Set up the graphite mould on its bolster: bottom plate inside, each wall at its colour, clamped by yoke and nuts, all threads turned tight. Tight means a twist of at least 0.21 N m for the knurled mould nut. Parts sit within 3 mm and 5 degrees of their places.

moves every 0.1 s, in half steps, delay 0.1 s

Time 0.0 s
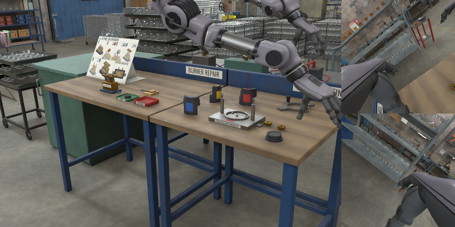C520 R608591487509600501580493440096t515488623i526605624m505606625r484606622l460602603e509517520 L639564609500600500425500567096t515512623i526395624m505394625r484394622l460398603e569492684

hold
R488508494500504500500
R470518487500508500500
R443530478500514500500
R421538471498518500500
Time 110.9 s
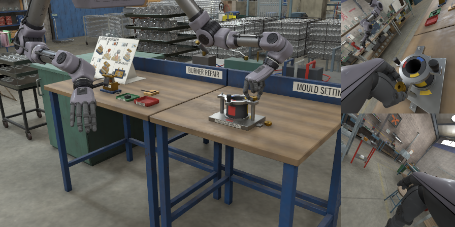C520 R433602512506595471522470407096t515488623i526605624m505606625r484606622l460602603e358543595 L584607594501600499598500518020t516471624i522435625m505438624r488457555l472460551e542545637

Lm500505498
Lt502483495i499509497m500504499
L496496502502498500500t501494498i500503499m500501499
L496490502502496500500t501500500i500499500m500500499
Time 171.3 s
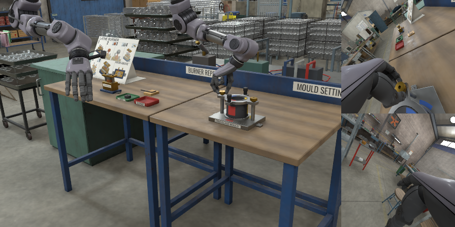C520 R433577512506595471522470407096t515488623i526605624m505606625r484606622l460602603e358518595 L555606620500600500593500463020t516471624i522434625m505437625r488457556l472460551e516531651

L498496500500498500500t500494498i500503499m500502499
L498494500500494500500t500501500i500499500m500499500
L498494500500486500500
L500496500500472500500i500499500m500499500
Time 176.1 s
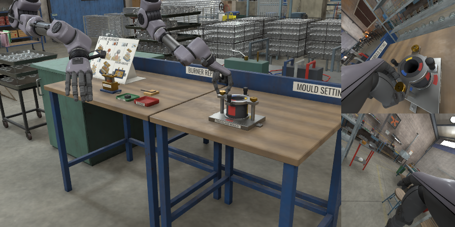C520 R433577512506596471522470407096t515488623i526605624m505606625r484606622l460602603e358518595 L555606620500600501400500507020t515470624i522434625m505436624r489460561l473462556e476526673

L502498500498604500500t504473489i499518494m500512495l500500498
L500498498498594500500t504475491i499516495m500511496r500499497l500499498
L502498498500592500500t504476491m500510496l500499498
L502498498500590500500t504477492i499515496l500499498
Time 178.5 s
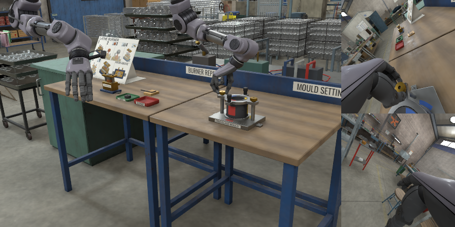C520 R433577512506596471522470407096t515488623i526605624m505606625r484606622l460602603e358518595 L555606620500600500593500463021t516472624i522434626m505437624r488457556l472460551e516531651

L500494500500484500500t500501500
L500496500500470500500i500499500m500499500
L500500502500440498500t499500500i500499500m500499500
L500500502500410500500t500501500i500498500m500498500
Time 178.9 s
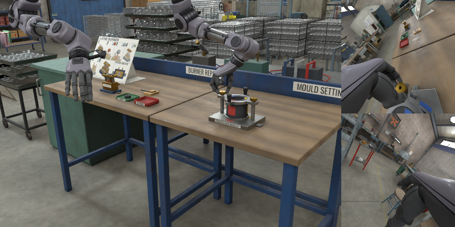C520 R433577512506595471522470407096t515488623i526605624m505606625r484606622l460602603e358518595 L555606619500600500599500485025t515474624i522433626m505435624r488457556l472460551e519529656

L500500504500394500500t501505500i500495500m500494500r500500501l500500501
L500498504500390500500t501506500i501494500m500493501r500501505l500501504
L498500500498390500500t500505500i500496500r500503506l501502505
L500500500498388500500t499502500r500503507l501502506
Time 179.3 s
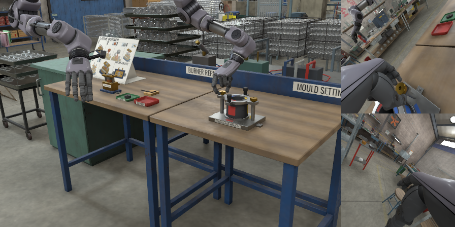C520 R433577512506596471522470407096t515488623i526605624m505606625r484606622l460602603e358518595 L555606620501600501582499558037t516480624i523427626m505429625r488459560l473461555e522520676

L500500500498388500500t499500500m500499500r500501505
L500500502498388500500m500499500r500500504l500500503
L498500502498392498500
L500500502498394498500l500500501
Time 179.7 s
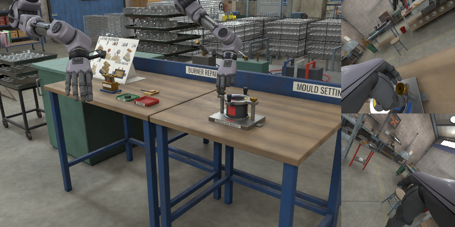C520 R433577512506596471522470407096t515488623i526605624m505606625r484606622l460602603e358518595 L555606620499600502517498599038t515480624i523427626m505427625r489460565l473462559e515512690

L498500498498400498500
L500500498498404498500
L498498498498410496500
L500500500500412496500
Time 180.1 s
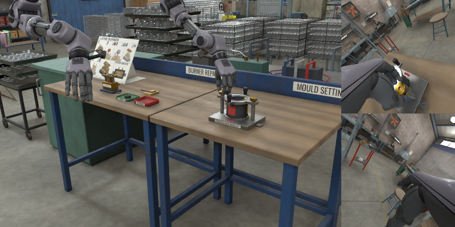C520 R433577512506596471522470407096t515488623i526605624m505606625r484606622l460602603e358518595 L555606620499600500451499587038t515480624i523427626m505427625r489460566l473462559e496516691

L498500500502410498500
L500500498502408498500
L500500498502402496500
L500502498502396496500
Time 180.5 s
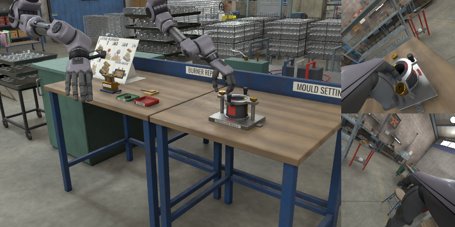C520 R433577512506595471522470407096t515488623i526605624m505606625r484606622l460602603e358518595 L555606620499600500408499540038t515480624i523427626m505427625r489460566l473462559e481522681

L500500498500390498500
L502500498502390498500
L500500500502390498500
L500500498502390498500
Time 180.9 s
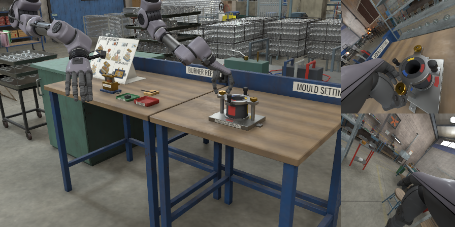C520 R433577512506595471522470407096t515488623i526605624m505606625r484606622l460602603e358518595 L555606620499600499407499464038t515480624i523427626m505427625r489460566l473462559e475530664

L500498500502388500500
L502498498504388500500
L500498498504392502500
L500498500504424502500
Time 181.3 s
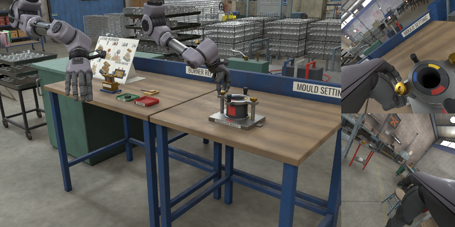C520 R433577512506595471522470407096t515488623i526605624m505606625r484606622l460602603e358518595 L555606619500600499458499409038t515480624i523427626m505427625r489460566l473462559e484535648

L500498502502464502500
hold
hold
L502502498502502500500t500499500i500503500m500501500
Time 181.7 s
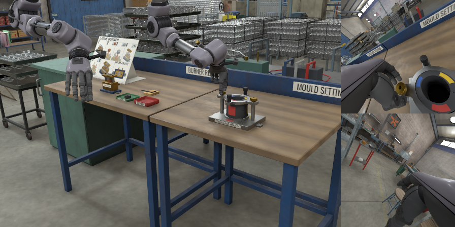C520 R433577512506595471522470407096t515488623i526605624m505606625r484606622l460602603e358518595 L555606620500600500473500404038t515480624i523427626m505427625r489460566l473462559e487536645

L500506498t500495500i499506500m500504500
L500504500500504500500t500492500i499506500m500505500
L500502500500508500500t500495500i499507500m500505500
L500500502500518500500t500496500m500505500
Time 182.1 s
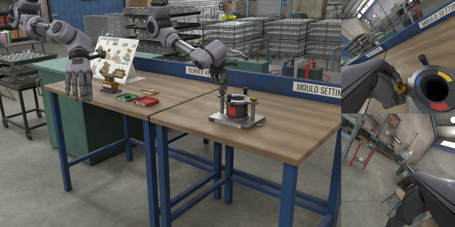C520 R433577512506596471522470407096t515488623i526605624m505606625r484606622l460602603e358518595 L555606620500600500470500405026t515474624i522433626m505432625r489460566l473462559e487536645

L498500500500530500500t500501500i500502499m500505500
L498500500500560500500t501491498i499507498m500503499
L500500498500590500500t502474491i499515495m500509495r500499498l500500498
L500500498498606500500t504461483i498522492m500516492r500500497
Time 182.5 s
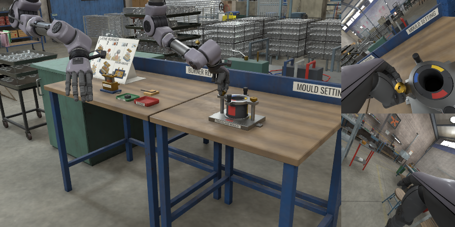C520 R433577512506596471522470407096t515488623i526605624m505606625r484606622l460602603e358518595 L555607620499600501435500424022t515471624i522434626m505435625r489460565l473462559e480534652

L500500500498610500500t504462482i498523491m500517492l500500497
L500498500498610498500i498524491r500500497
L500498500498612498500t506465484i498523492m500516493r500500497l500500498
L502498500498610500500t506468486i498521493m500515494l500500498
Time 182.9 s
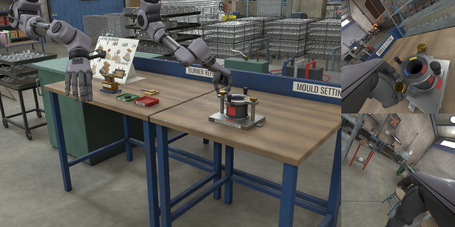C520 R433577512506596471522470407096t515488623i526605624m505606625r484606622l460602603e358518595 L555607620500600501400500491020t513470624i522435625m505436624r489460561l473462556e475528669

L502498500498608500500t506471489i498519494m500513495r500500497l500500498
L502498500498602500500t506475491i499516495m500510496l500500498
L502498500498596500500t505480493i499514496m500508497r500499497l500499498
L502500498500590500500t504483495i499512497m500506498l500499498
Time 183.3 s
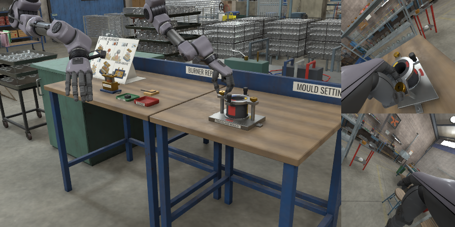C520 R433577512506596471522470407096t515488623i526605624m505606625r484606622l460602603e358518595 L555607620500600500420500560021t515471624i522434626m505436625r488459558l473462553e484521684

L500500498500588500500t503486496i499511497m500505498r500499498l500499498
L500500498500588502500t502485496r500499499
L500500500500590502500t502483495r500499499l500499499
L500500500500596502500t502480494i499513496m500506498r500498499
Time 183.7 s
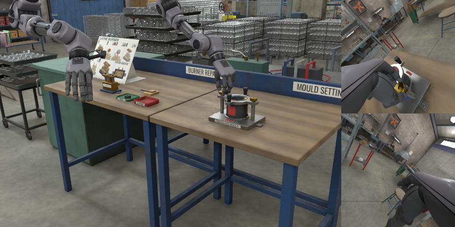C520 R433577512506596471522470407096t515488623i526605624m505606625r484606622l460602603e358518595 L555607620501600501470500596021t515472624i522435626m505436624r488458556l472461552e501514692

L498500498500602502500t503478493i499514496m500507498l500499499
L500498498500608502500t503476492i499515495m500507497
L500498498500610502500
L500500498500612504500t503477492
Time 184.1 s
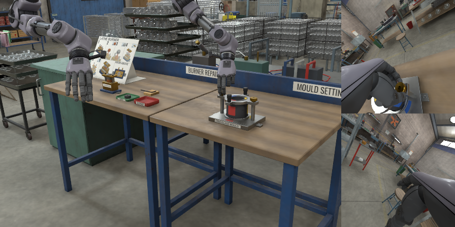C520 R433577512506595471522470407096t515488623i526605624m505606625r484606622l460602603e358518595 L555607620501600500543499590021t515472624i522435626m505437624r488457555l472460551e519514687

L500500500502610504500
L500498500502612502500
L500498500502612502500
L500498500502612502500
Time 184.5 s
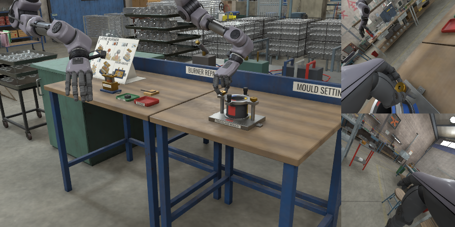C520 R433577512506595471522470407096t515488623i526605624m505606625r484606622l460602603e358518595 L555607620501600499594500534021t516471624i522435626m505437624r488457555l472460551e522523669

L500498500504608500500
L500498498504608500500
L500498498504574500500
L500498498504534500500
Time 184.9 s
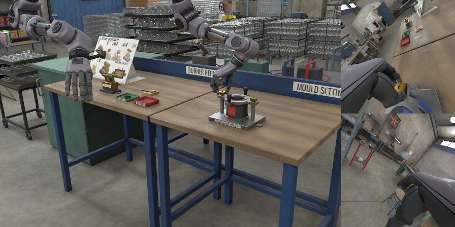C520 R433577512505595471522470407096t515488623i526605624m505606625r484606622l460602603e358518595 L555607619500600499594500467021t516471624i522434626m505437624r488457555l472460551e517531652

L500498500t501478493m500506498
Lt501479493m500505498
Lt500487496i499510497m500503499
L500496500502498500500t501494499i500504499m500501500
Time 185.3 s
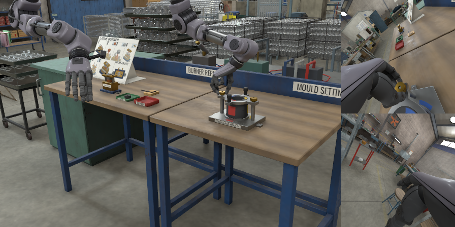C520 R433577512506596471522470407096t515488623i526605624m505606625r484606622l460602603e358518595 L555607620500600500593500463021t515471624i522434626m505437624r488457555l472460551e516531650

L500494500500496500500t501500500i500499500m500501500
L500494500500488500500t501500500m500500499
L500496500500476500500t501500500i500499500m500499500
L500500502500446500500t500500499i500499500m500499500
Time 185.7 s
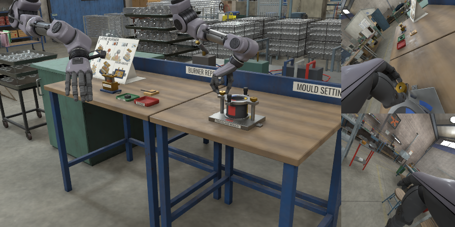C520 R433577512506595471522470407096t515488623i526605624m505606625r484606622l460602603e358518595 L555606619500600500596500472024t516473624i522433626m505436624r488457555l472460551e517531653

L500500502500414500500t500502500i500498500m500497500
L500500504500396500500t500506500i501494500m500494500r500501502l500501502
L500500502500390500500t500507500m500493501r500501505l500501504
L498500500498388500500t500504500m500495501r500501505l500501504
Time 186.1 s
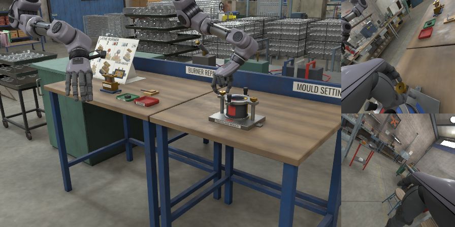C520 R433577512506596471522470407096t515488623i526605624m505606625r484606622l460602603e358518595 L555606620501600501593499537034t516478624i523428626m505430625r488457557l472461552e522523669

L500498500498390500500r500501505l500501505
L500498502498388500500i500500499m500499500r500501505l500501504
L500500502498390498500m500499500r500501504l500501504
L498502502498390498500r500501504
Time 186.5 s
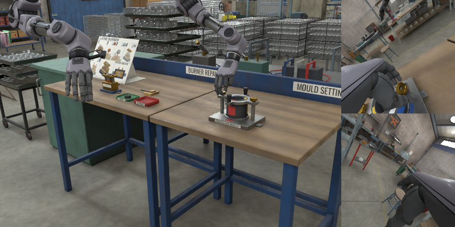C520 R433577512506596471522470407096t515488623i526605624m505606625r484606622l460602603e358518595 L555606620500600502539498592038t515480624i523427625m505428625r489459564l473462558e519513687

L498502500498394498500r500501502
L498500500498398498500
L498498498498404498500
L498498498498406496500
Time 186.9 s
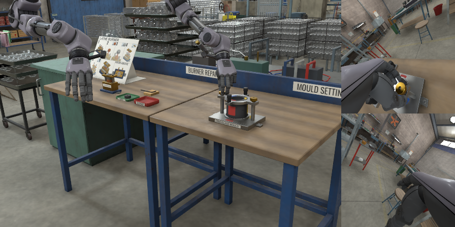C520 R433577512506596471522470407096t515488623i526605624m505606625r484606622l460602603e358518595 L555606620498600501469498595038t515480624i523427625m505427625r489460566l473462559e502514692

L500500498500408496500
L498502500500410496500
L500500498500406496500
L498500498500404498500
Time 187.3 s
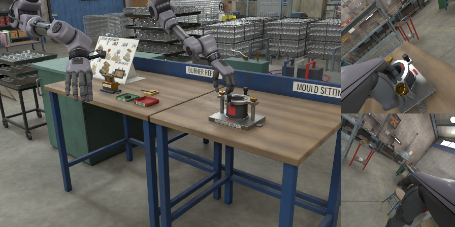C520 R433577512506595471522470407096t515488623i526605624m505606625r484606622l460602603e358518595 L555606620499600500418499557038t515480624i523427625m505427625r489460566l473462559e484521684

L500500498502398498500
L500500498502394498500
L500500498502392498500
L500500500502390498500
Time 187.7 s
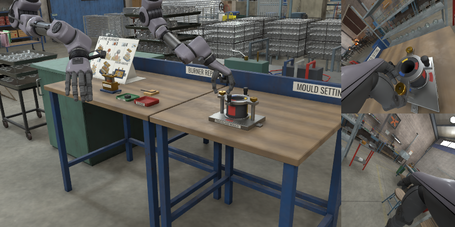C520 R433577512506595471522470407096t515488623i526605624m505606625r484606622l460602603e358518595 L555606620499600499401499487038t515480624i523427625m505427625r489460566l473462559e475528669

L500500500502388498500
L500500500502388500500
L500500500502390500500
L500498498502390500500
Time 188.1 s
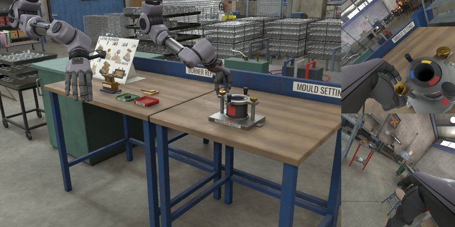C520 R433577512506595471522470407096t515488623i526605624m505606625r484606622l460602603e358518595 L555606620500600499439499420038t515480624i523427625m505427625r489460566l473462559e480534652

L500498498504416502500
L502498500504456502500
L498500502
hold
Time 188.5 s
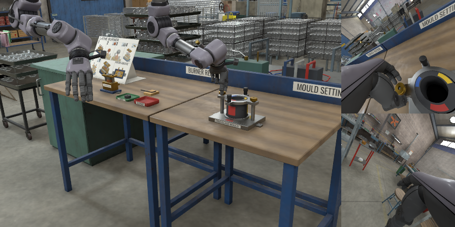C520 R433577512506595471522470407096t515488623i526605624m505606625r484606622l460602603e358518595 L555606620500600500473500404038t515480624i523427625m505427625r489460566l473462559e487536645

hold
hold
L500504500500502500500t500498500i500501500m500502500
L500506500t500494500i500504500m500505500
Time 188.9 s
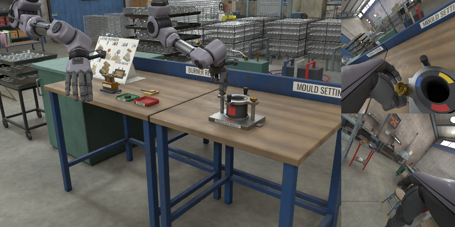C520 R433577512506596471522470407096t515488623i526605624m505606625r484606622l460602603e358518595 L555606620500600500473500404037t515479624i523427625m505428625r489460566l473462559e487536645

L500504500500504500500t500491500i499508500m500505500
L500502500500508500500t500496500i499509500m500505500
L500500500500516500500t500496500i500504500m500505500
L500500500500530500500t500494499m500503499
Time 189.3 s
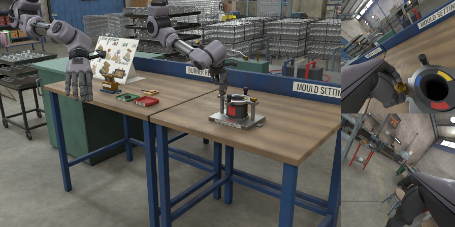C520 R433577512506596471522470407096t515488623i526605624m505606625r484606622l460602603e358518595 L555607620500600500467500406025t515473624i522433625m505434625r489460566l473462559e486536646

L500500500498560500500t502476492i499510497m500510496r500500498l500500498
L500500500498590500500t504462482i498519493m500517491r500500497
L500500502500604500500i498520493l500500497
L502500502500610498500t505462481i498522492m500519491r500500497
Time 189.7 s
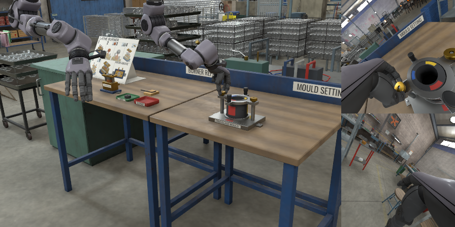C520 R433577512506596471522470407096t515488623i526605624m505606625r484606622l460602603e358518595 L555607620499600500423500437020t515469624i522433625m505435624r489460563l473462557e478533656

L502498502500612498500m500518492r500500497l500500498
L502498500498610500500t505464482i498520492m500517492l500500498
L502498500498608500500t504467485i499519493m500515493r500500497l500500498
L502498500498610500500t504471487i499517494m500513494l500499498
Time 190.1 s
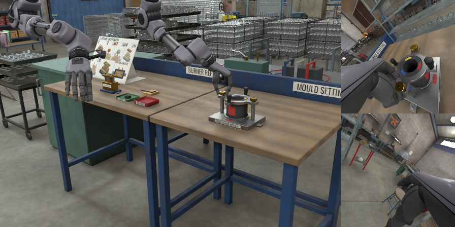C520 R433577512506596471522470407096t515488623i526605624m505606625r484606622l460602603e358518595 L554607620500600501400499509020t515470624i522434625m505436624r489460560l473462554e476526674

L502498500498604500500t503473489i499515495m500512495r500499497l500499498
L502498498498592500500t503474490i499514495m500511495l500499498
L502498498498588500500t503475491i499514496m500511496r500499498l500499498
L502498498498588500500i499513496m500510496r500499498
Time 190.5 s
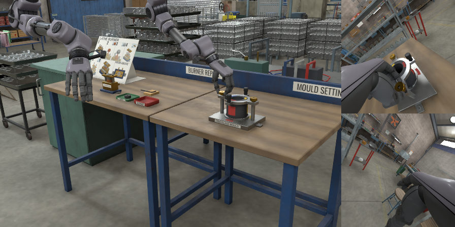C520 R433577512506596471522470407096t515488623i526605624m505606625r484606622l460602603e358518595 L555607620500600501429500571021t515470624i522434625m505436624r488459557l473461552e487519686

L502500498500588500500r500499499l500499499
L502500498500590502500
L502498498500594502500t504471488i499515495m500512495r500499500
L502498498500598502500t504469487i499516495m500513495
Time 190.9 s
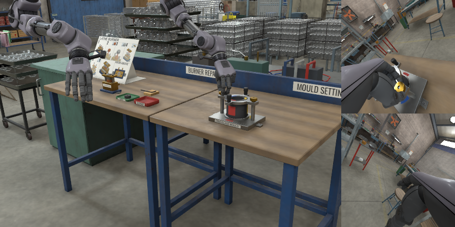C520 R433577512506596471522470407096t515488623i526605624m505606625r484606622l460602603e358518595 L555607620501600501485500599021t515470624i522434625m505436624r488458556l472460551e506513692

L500498498500606502500t504466486i498519494m500516494
L500498496500612502500
L500498496500612504500t504467486m500515494
L500498498500610504500t504469487i499517494m500513494
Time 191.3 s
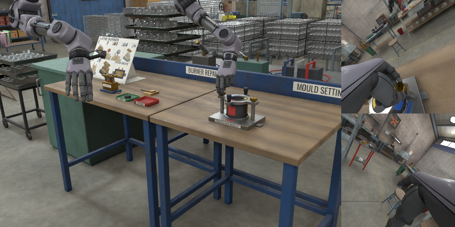C520 R433577512506595471522470407096t515488623i526605624m505606625r484606622l460602603e358518595 L555607620501600500558499582020t515471624i522434625m505437625r488457556l472460551e520515683

L500498498502610502500t503472489i499515495m500511495
L500498498502610502500t503475491i499513496m500509496
L500498498502612502500t502477492i499512496
L500498498502610502500t502478493m500508497
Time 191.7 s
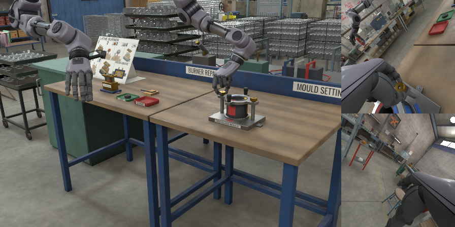C520 R433577512506595471522470407096t515488623i526605624m505606625r484606622l460602603e358518595 L555607620500600499598500518021t516471624i522434625m505436625r488457556l472460551e522525665

L498498498504610500500t501479493
L498498498504578500500t501478493
L498498498504538500500t501476492i499513496m500509496
Lt501474491i499514496m500510496
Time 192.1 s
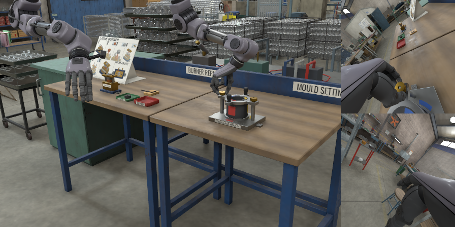C520 R433577512506595471522470407096t515488623i526605624m505606625r484606622l460602603e358518595 L555607620500600499593500464021t516471624i522434625m505436625r488457556l472460551e517531651

hold
Lt501476492i499513496m500509496
L498496500t500489497i500506498m500504498
L498494500502496500500t500501500i500500499m500500499
L500494500502488500500i500499500m500499500
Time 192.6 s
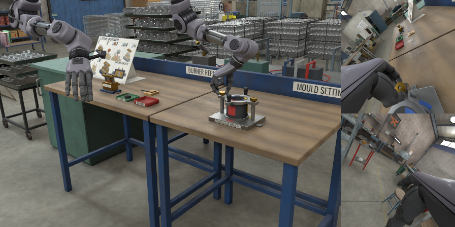C520 R433577512506596471522470407096t515488623i526605624m505606625r484606622l460602603e358518595 L555607620500600500593500464023t516472625i522433625m505436625r488457556l472460551e516531651

L500496500500478500500
L500498502500450500500t500500499i500499500m500499500
L500500502500416500500t500501500i500498500m500498500
L500500504500396500500t500506500i501495500m500494500r500501501l500501501
